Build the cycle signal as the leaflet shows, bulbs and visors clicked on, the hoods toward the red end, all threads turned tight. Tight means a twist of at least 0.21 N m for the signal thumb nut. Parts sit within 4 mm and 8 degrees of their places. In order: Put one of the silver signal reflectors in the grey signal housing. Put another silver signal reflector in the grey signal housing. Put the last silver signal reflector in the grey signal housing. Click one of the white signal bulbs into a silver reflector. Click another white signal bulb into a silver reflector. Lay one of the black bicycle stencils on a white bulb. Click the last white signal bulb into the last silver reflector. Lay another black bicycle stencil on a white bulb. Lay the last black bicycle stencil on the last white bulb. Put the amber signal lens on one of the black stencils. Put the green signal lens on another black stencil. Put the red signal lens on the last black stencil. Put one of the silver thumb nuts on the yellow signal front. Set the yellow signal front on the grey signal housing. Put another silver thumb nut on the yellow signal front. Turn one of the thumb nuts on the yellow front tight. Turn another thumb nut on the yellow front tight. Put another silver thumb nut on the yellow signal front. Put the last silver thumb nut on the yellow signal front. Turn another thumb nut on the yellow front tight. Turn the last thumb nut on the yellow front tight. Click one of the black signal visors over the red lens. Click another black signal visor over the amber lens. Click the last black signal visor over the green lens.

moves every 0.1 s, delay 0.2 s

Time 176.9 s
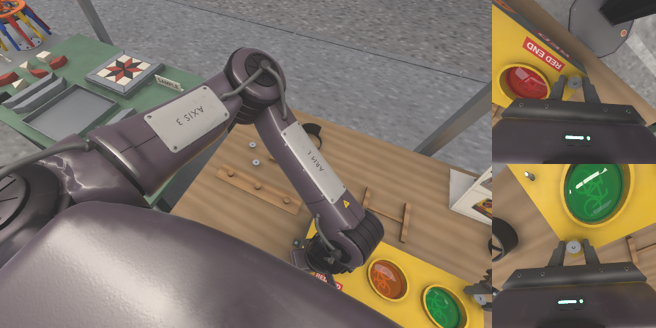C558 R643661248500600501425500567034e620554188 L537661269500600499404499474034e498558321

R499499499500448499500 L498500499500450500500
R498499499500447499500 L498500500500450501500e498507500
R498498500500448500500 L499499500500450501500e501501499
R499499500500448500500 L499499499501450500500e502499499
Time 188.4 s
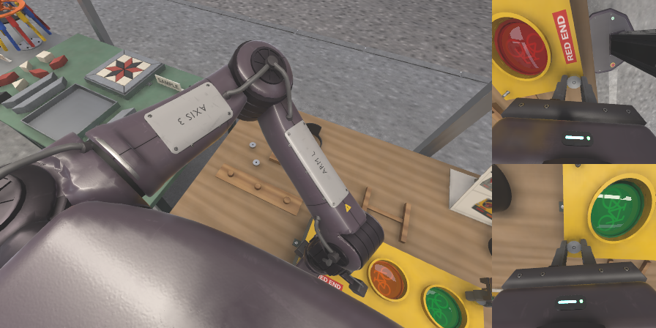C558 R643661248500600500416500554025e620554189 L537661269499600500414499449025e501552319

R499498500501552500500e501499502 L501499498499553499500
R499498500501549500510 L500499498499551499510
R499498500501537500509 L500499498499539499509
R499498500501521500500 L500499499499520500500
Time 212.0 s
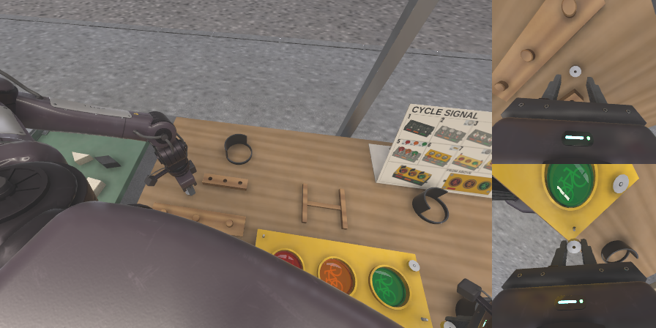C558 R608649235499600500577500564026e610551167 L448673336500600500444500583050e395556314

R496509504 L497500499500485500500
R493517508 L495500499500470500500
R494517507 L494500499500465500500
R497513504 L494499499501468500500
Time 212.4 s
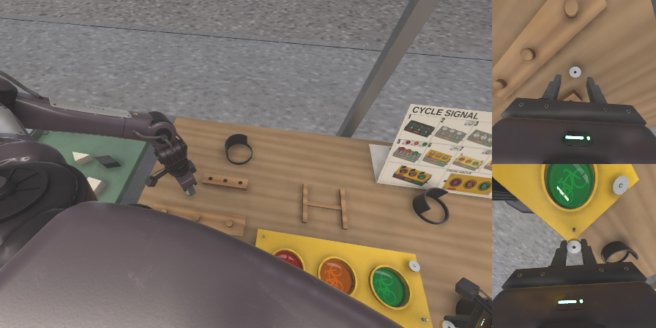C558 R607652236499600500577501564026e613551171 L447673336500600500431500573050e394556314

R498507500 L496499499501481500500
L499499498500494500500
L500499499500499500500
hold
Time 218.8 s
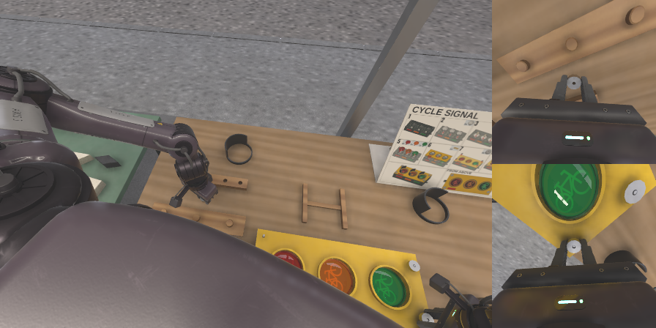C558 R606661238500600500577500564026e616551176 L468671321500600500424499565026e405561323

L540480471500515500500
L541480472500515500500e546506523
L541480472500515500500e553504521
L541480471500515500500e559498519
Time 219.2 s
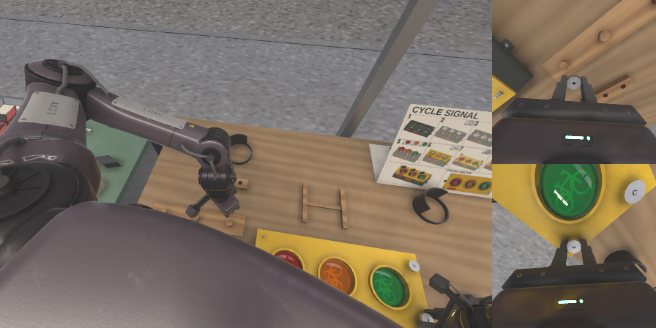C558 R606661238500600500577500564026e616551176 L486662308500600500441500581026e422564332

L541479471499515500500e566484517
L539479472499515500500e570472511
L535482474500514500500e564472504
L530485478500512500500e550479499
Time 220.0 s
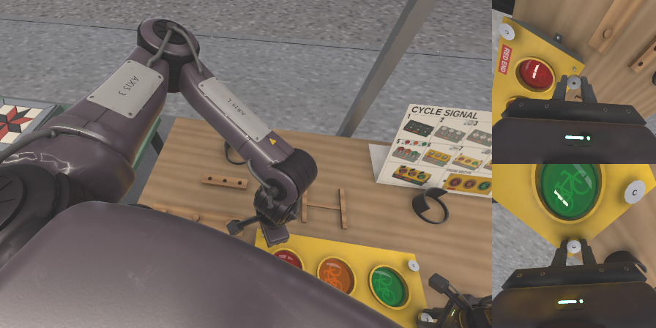C558 R605661238499600500577500564026e615551176 L512649290499600501473499596026e465552338

L499501500
L496509499
L494518499
L494518500
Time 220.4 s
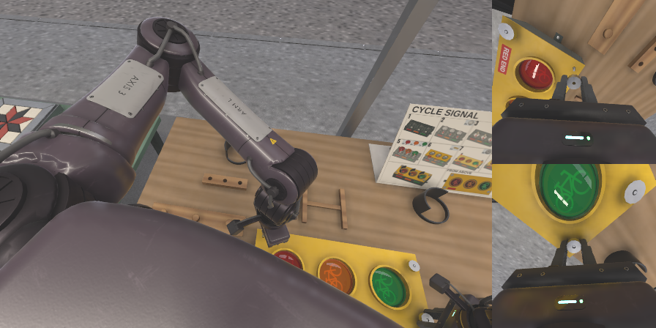C558 R606661238499600500577500564026e615551176 L512650290499600500473499596026e465553338

L496513500
L498507500
hold
hold
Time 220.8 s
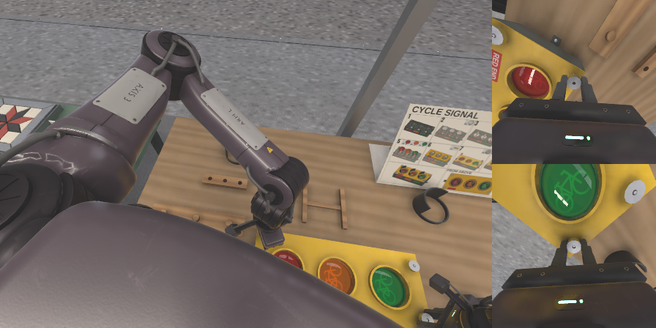C558 R606661238500600500577500564026e615551176 L511657290499600501472499596026e465557338

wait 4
L499501499
L499504499
L499505500
L499505500
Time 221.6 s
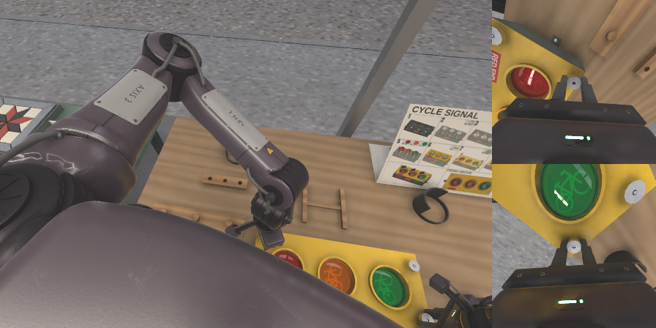C558 R606661238500600500577500564026e615551176 L511658289499600501473499596026e465558337

L499505500
L499505500
L498505500
L498506500
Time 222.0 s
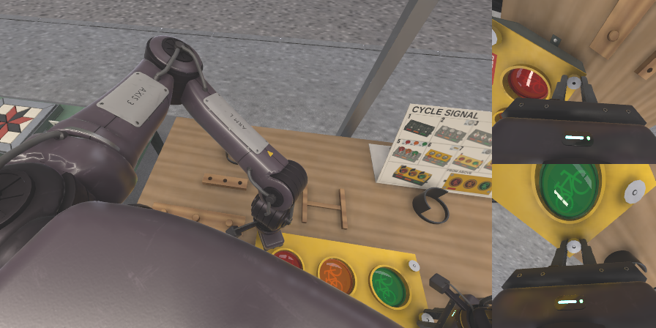C558 R606661238500600500577500564026e615551176 L511660290499600500472499596026e465559337

L498506500500500500504
L499499500
hold
hold
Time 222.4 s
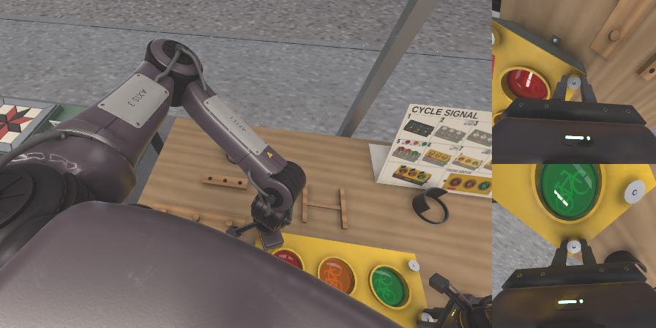C558 R606661238499600500577500564026e615551176 L511661290500600500473500596025e465560337

hold
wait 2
R499499500500510500500 L498500500500510500500
R499500500500521500500 L498500500500521500500
R499500500500533500500 L498500500500534500500
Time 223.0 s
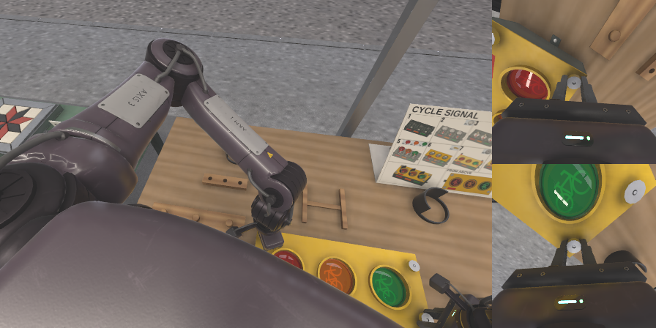C558 R606661238500600500581500559026e615551176 L511661289500600500479500598025e465560337

R499500500500543500500 L498500500500545500500e508487500
R499500500500547500500 L498500500500549500500
R499500500500548500500 L498500500500550500500
R499500500500548500500 L498500500500550500500e510486498
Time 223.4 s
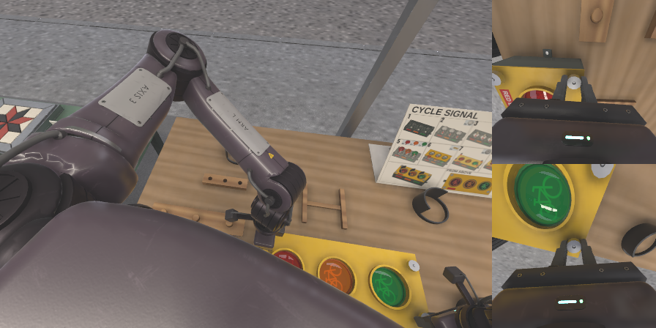C558 R606661238500600501600500502026e615551176 L511661290500600500540500592025e468555337

R499500500500548500500 L498500500500550500500
R499500500500549500500 L498500500500550500500
R499500500500549500500 L498500500500550500500e512485497
R499500500500548500500 L498500500500550501500
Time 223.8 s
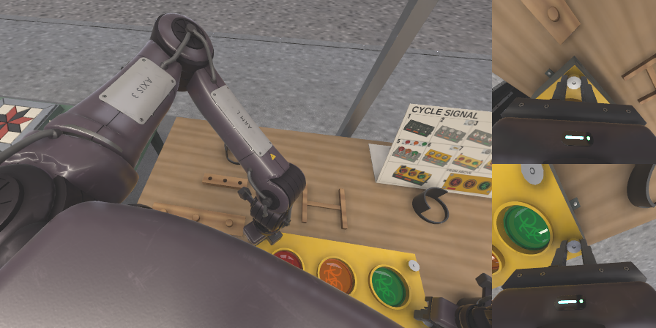C558 R606661238500600501575500433026e615551176 L511661290500600500593500538025e471549337

R499500500500548500500 L499500500500550501500
R499500500500548500500 L499500500500550500500e507493497
R499500500500548501500 L498500500500550500500e504497498
R499499500500548501500 L498500500500550500500e500499500
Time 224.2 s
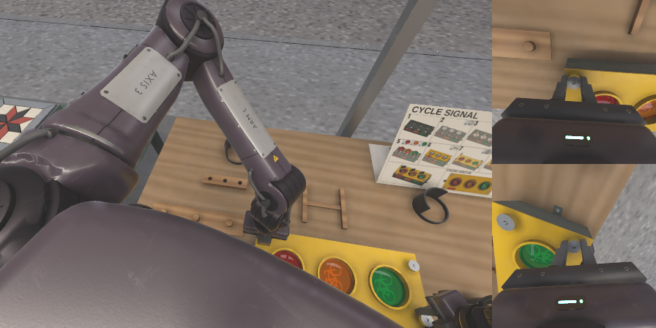C558 R606660238500600501510501401026e615551176 L511661290500600500593500462025e476543335

R499499500500548500500 L498500500500550500500e501502500
R499499500499548500500 L499500500501550500500e501502500
R499499499499548500500 L499500500500550500500e500500500
R499499499500548500504 L499500500500549500500e500501500
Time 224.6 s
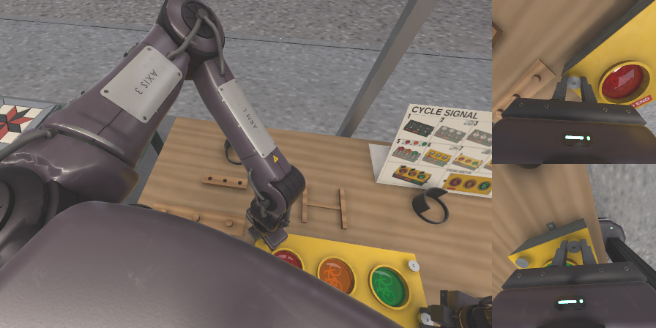C558 R606661238499600500440500420025e615551176 L511661289500600500540500408025e476544335

R499499499500549500500 L499500500501550500500e500501500
R499499499499549500500 L499500500500550500500
R499499499499548500500 L499500500500550500500e503500499
R499499499500548500500 L498500500501550500500e501500500
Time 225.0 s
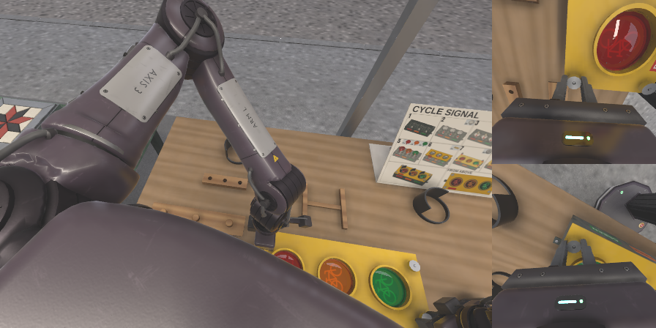C558 R606660238500600501402500482025e615551175 L511660289500600500465500406025e476542334

R499499499500548500500 L498500500500550500500e500501500
R499499499500548501500 L499500500500550501500e500501500
R499499499500548501500 L499500500500550500500e500501500
R499499499500548500500 L499499500500550500500
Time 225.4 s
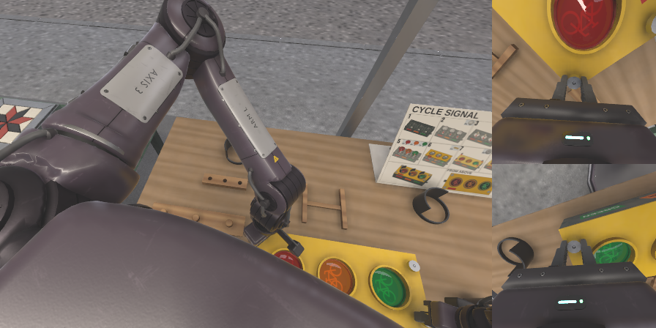C558 R606660238500600501415500553025e615551175 L511660289500600500410500457025e476543334

R499499500500546500510 L498500500501548500510
R499499500500535501509 L498500500501537500509
R499499499500519501500 L499499500500519500500
R499499499500490500500 L499499500500489500500
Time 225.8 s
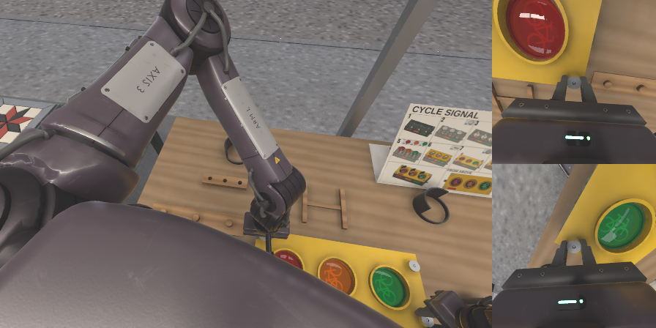C558 R606661238500600501465499594026e615551176 L510661290500600501403500524031e479540333

R498499500500462499500 L498500500500462500500
R498499500500450499500 L499500499500451500500
R498499500500448500500 L499499500500449500500
R499499499500449500500 L499500500500449500500
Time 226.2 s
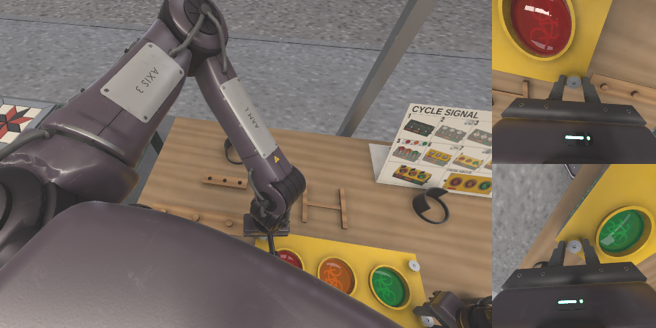C558 R606660238500600500430500571034e615551176 L511661289500600500402500481034e476543335

R499499499500449500500 L499500499500449499500
R499500500500448500500 L499499499501450499500
R498500500501448500500 L498499499501450500500
R498499500501449500500 L499500500500449500500
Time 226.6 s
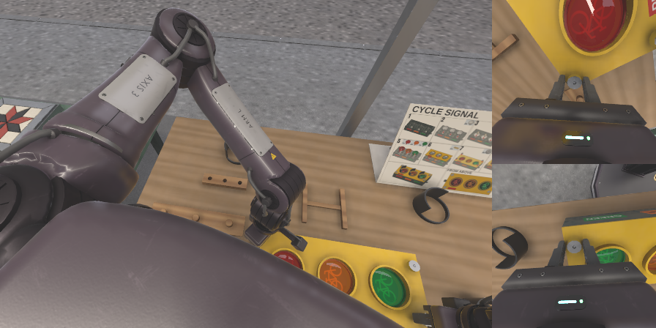C558 R606661238499600500400499499034e615551176 L511660289500600500444500417034e470550337

R499499499500449499500 L499500500500449500500
R499499499500449499500 L498500500500449500500e493511500
R499499499500449500500 L499500499500449499500
R499499500500448500500 L499500499501449499500
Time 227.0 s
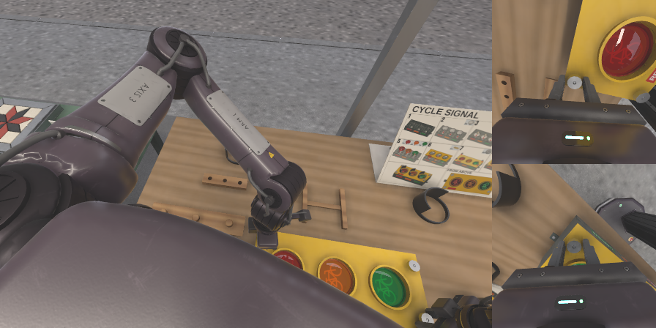C558 R606661238500600500430500428034e615551176 L511661289499600500519500402034e466557337

R499499500501448499500 L499500499500450500500
R499499500501449499500 L499499500500450500500
R498499499500449500500 L498499500500449500500e495510498
R498499499500448500500 L498500499500449500500
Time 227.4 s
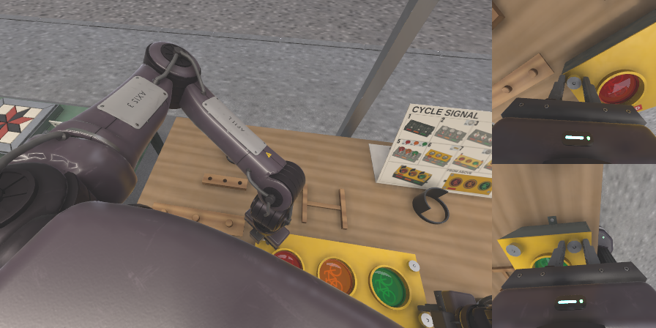C558 R606661238500600500502500400034e615551176 L511661289500600500583500444034e462563337

R499500500500448500500 L499500500500449500500e497506499
R499500500500449500500 L499500500501449500500e502500500
R499499499501449500500 L499500499501449500500e500501501
R499499499501449500500 L499499499500450500500e501499500
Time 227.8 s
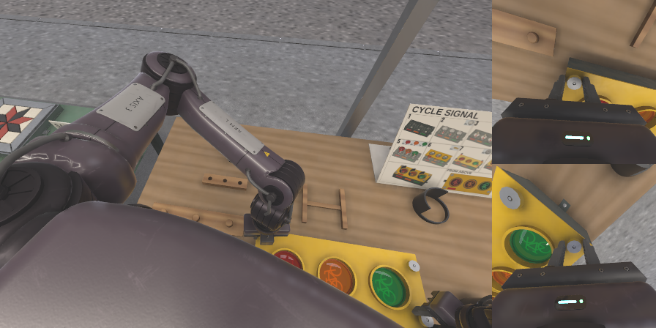C558 R606661238499600500573500432034e616551176 L511661290500600500598500519034e461565337

R498499499500449499500 L498499499500450500500e501497501
R499499500500449499500 L499500500500449499500
R499499500500451500486 L499500500500452500486e502498500
R499499499500465500500 L498500500500466500500
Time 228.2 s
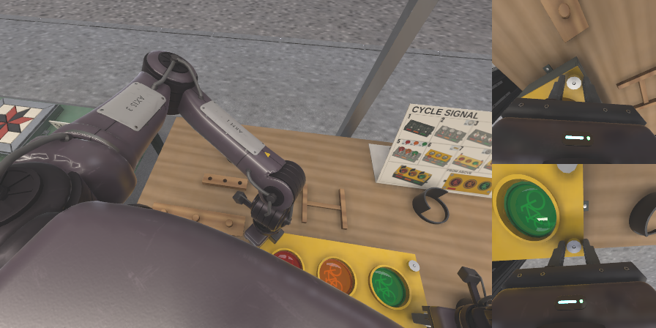C558 R606661238500600500600500504034e615551176 L511661290500600500556500583034e460566337

R499499499501482500500 L499499499500482500500e501497501
R499499500501493500500 L499499499500492500500
R499499500500498500500
hold
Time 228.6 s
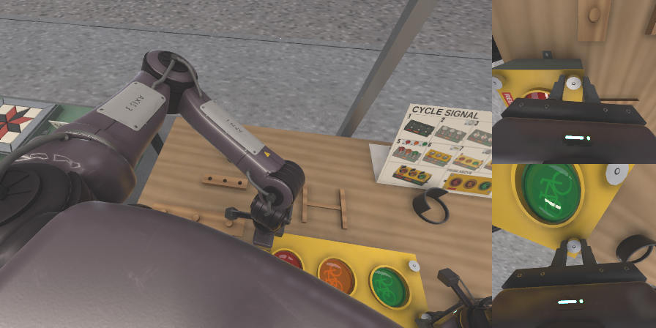C558 R606661238500600501592500538025e615551176 L511661289500600500525500597026e462564337

R499499500500500500493
R499499500500500500504 L499500500500500500493
L499500500500500500504
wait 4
R498499501
hold
hold
R498499501500522500500 L499500500500522500500
R498499501500544500500 L499500500500543500500
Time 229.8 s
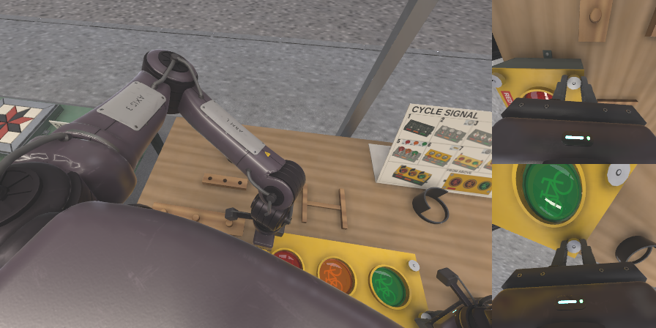C558 R606661238500600500592500538025e615551177 L511661290499600500524500597025e462564337

R498499501500551500500 L499500500500549500500e508488501
R498499501500551500500 L499500500500550500500
R498499501500551500500 L499500500500550500500
R499499501500552500500 L499500500500550500500e509488500
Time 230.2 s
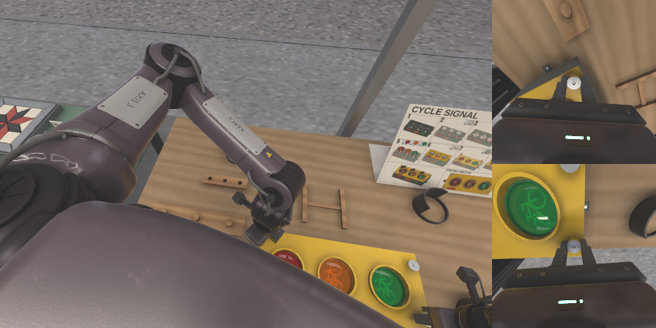C558 R606661238500600501595500468025e615551177 L511661290500600500582500557025e464560337

R499499501500552500500 L499500500500550500500
R499499501500552501500 L499500500500550500500e510486499
R499498501500552501500 L498500500500550500500
R499498500500552500500 L498500500500550500500
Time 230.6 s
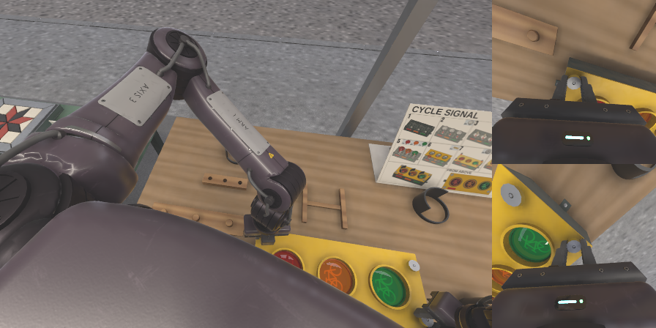C558 R606661238500600501544501410025e616551176 L511661290500600500599500484025e468554337

R499498500500551500500 L498499500500550500500e511484499
R499498500500551500500 L498499500500550501500
R499498500500551501500 L498499500500550501500
R499498500500551501500 L498499500500550500500
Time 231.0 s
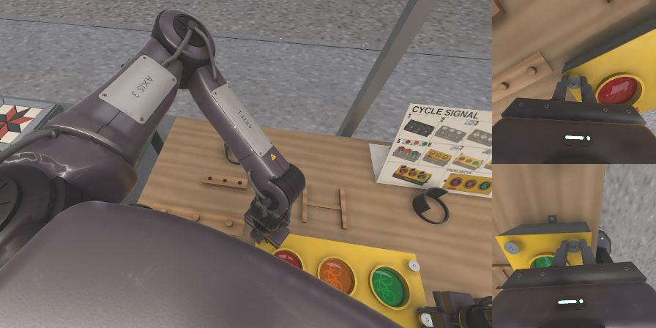C558 R605661238500600501468501405025e615551176 L511661289500600500560500420025e473547336

R499498500499551500500 L498499500500550500500
R499498500499551500500 L498499500500550501500e505495498
R499498500500551501500 L498499500500550501500
R499498500500551501500 L498499500500550500500e500499500
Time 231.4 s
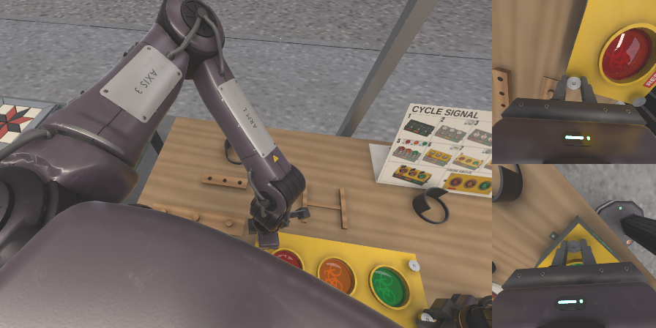C558 R605661238500600500410500456025e615551176 L511661289500600500487500401025e475543335

R498498500500551501500 L498499501500550500500
R498498500500551501500 L498499501500550500500e498501501
R498498500500551501500 L498499501500551500500
R498498500500551501500 L498499501500550500500e500502500
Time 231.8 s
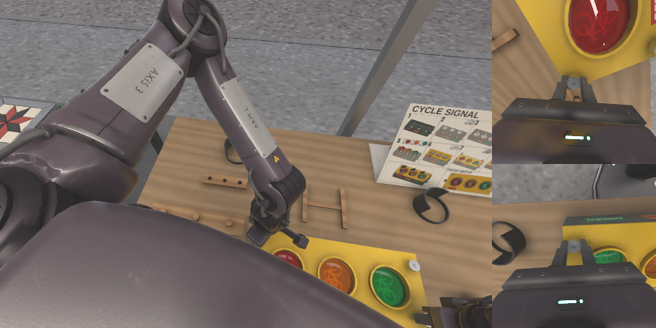C558 R605661239500600501405500532025e615551177 L510661289500600500421500438025e476543335

R498498500500551501500 L498499501500550500500
R498498500500549501510 L498499501500548500510e506493497
R498498500500537501509 L499499501501536500509
R498498500500519501500 L499499501501519500500
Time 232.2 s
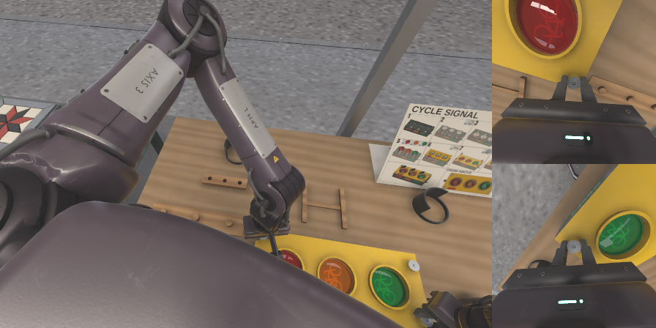C558 R605661238500600500455500589025e615551177 L510661289500600500400500509025e477541334

R498498500500489500500 L499499501500490500500
R498498500500463500500 L499499500500463500500
R498499499500452500500 L498500499500451500500
R499499499500449500500 L499500499500449500500
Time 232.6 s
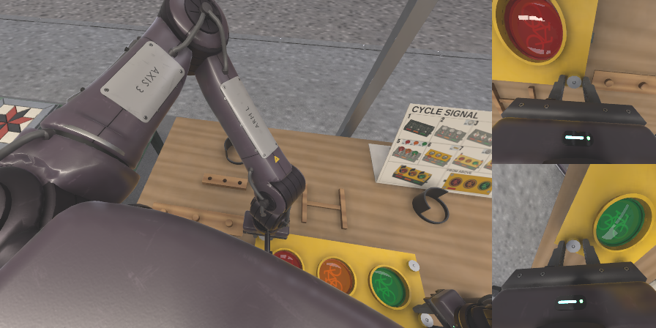C558 R605661239500600500446500584034e615551176 L510661290500600500400500499034e476543334

R499500499500449500500 L499500499501450500500
R499500499500450500500 L499500499501450500500
R499499499500450500500 L499499499500449499500
R499499499500449500500 L499499500500449499500e490510503
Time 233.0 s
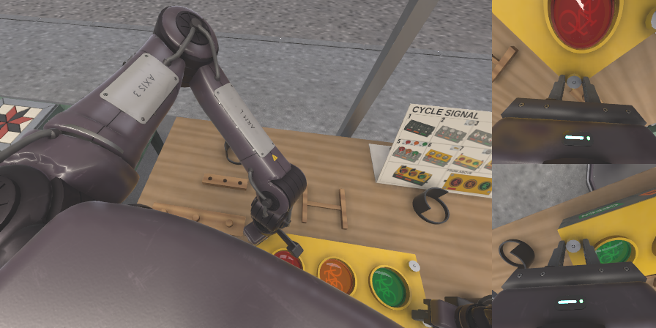C558 R605661238499600500402499522034e615551176 L511661289499600500430500429034e472550336

R499499499500449499500 L498500500500450500500
R499499500501449499500 L498500499500450500500
R498499500501450500500 L499500499500450500500
R498499500500450500500 L499499499501450500500
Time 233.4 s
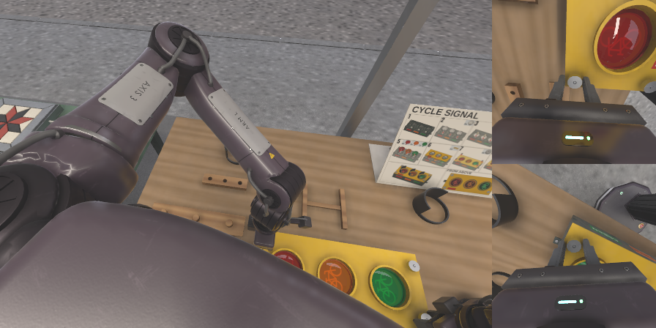C558 R606661238500600500416500446034e615551176 L510661289500600500501500400034e467555337

R499499499500449500500 L499499500501449500500
R499499499500450500500 L499500500500449499500
R499499500500450499500 L499500500500450499500e493510499
R499499500501449499500 L498500499500450500500
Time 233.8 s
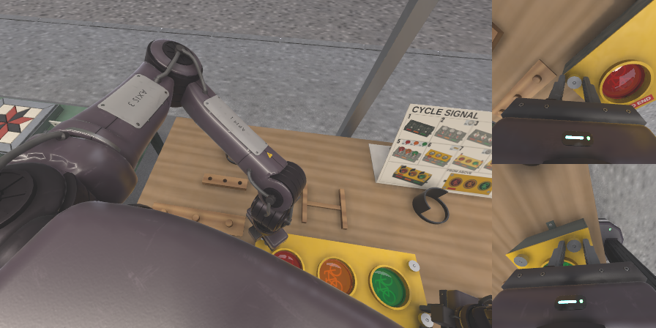C558 R605661238499600500477500403034e615551176 L511661290500600500571500429034e463562337

R499499499501449500500 L499500499500449500500
R499500499500450500500 L499499499500450500500e498507498
R499500500500450500500 L498499500501450500500e503498500
R499499500500450500500 L499500500501450500500
